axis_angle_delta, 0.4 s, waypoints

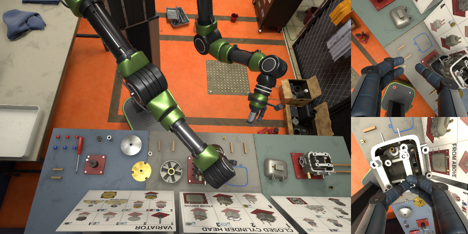R 678 -27 250, 0 0 -100, 77 -63 0, 0, tips 0 -6 144, 12 3 144, -12 6 145. L 626 230 313, 37 1 -93, 32 -94 12, 21, tips 0 20 146, 12 -18 146, -12 -18 146. Base. Camera 740 -253 1080, -34 23 -91, 48 88 4

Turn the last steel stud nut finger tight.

right position: 0.2 0.1 0.1; rotation: 0.00 -0.01 -1.00 36.7; thumb: 0.0 0.6 -0.2; index: 0.0 -0.1 0.0; middle: 0.0 -0.3 -0.1
left position: 0.0 0.0 0.0; thumb: 0.0 -0.1 -0.1; middle: 0.0 0.0 0.1
base: 0.0 0.0 0.0
